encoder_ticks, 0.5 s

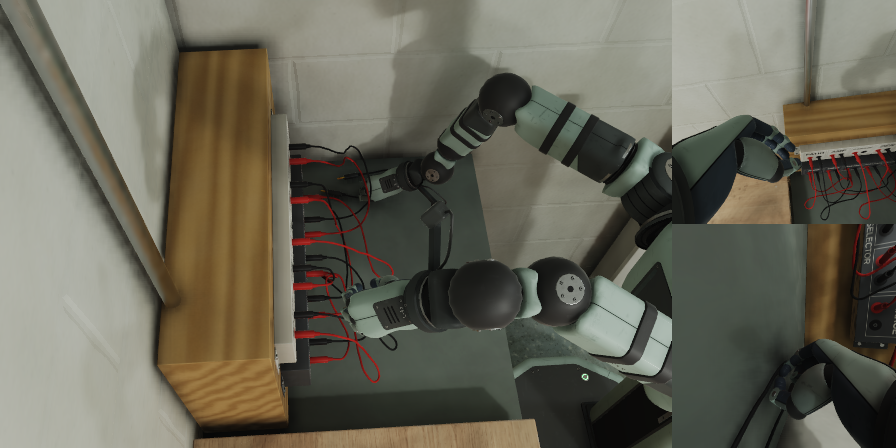R joints 106 35 -15 90 -28 34 -73, 518 -484 1, 26 -50 -83, 92 38 6, 0, tips 14 32 90, 16 47 91, 5 36 63, -8 34 56. L joints 153 -1 34 49 31 -62 29, 585 26 587, 4 -61 -79, -92 -33 20, 9, tips 13 -29 105, 18 -50 105, 3 -50 105, -10 -51 102. Torso joints 751. Base. Camera 639 380 1363, -2 -50 -87, -100 6 -1
3255,2447,1873,3071,1730,2436,1212,0,14,32,90,16,47,91,5,36,63,-8,34,56,3794,2037,2430,2603,2396,1337,2373,9,13,-29,105,18,-50,105,3,-50,105,-10,-51,102,751,0,0,2048

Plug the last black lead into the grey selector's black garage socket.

3260,2407,1878,3142,1702,2482,1168,0,16,31,90,15,48,92,5,37,62,-9,34,56,3793,2035,2429,2600,2396,1335,2373,9,13,-28,105,18,-51,106,4,-50,105,-10,-51,102,751,0,0,2048
